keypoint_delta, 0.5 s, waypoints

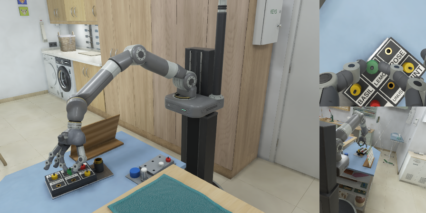R -406 622 925, -11 92 -38, -96 0 28, 20, tips 0 -23 175, 30 95 176, 0 20 177, -30 94 176. Base. Camera 737, -1 34 94, 100 1 0

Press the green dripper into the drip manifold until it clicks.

R436503479514500506539499484t500509496i500500500m500486495r500500500 B500500500
